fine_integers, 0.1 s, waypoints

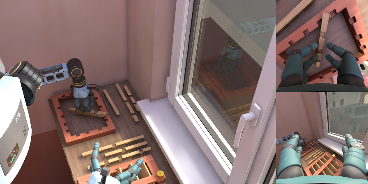R 447 -50 1220, 17 98 -7, 98 -17 -13, 112, tips 19 -66 131, 19 66 131, -19 66 131, -19 -66 131. L 190 502 849, 15 -2 -99, -5 -100 1, 20, tips 19 18 131, 19 -18 131, -19 -18 131, -19 18 131. Base. Camera 590 -692 2076, -10 73 -67, 99 15 1
44687,-4997,121991,-14413,-10620,-11978,11170,1858,-6584,13116,1857,6568,13122,-1857,6568,13122,-1857,-6569,13122,19023,50191,84914,31186,-729,2324,2019,1855,1834,13125,1857,-1804,13123,-1857,-1767,13105,-1857,1795,13106,0,0,0

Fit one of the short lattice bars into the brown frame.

44785,-5005,122009,-14410,-10620,-11989,11170,1858,-6583,13116,1857,6567,13122,-1857,6567,13122,-1857,-6567,13122,17976,50729,83715,30951,-2907,2973,2111,1855,1893,13136,1857,-1827,13156,-1857,-1807,13106,-1857,1870,13121,17,0,1
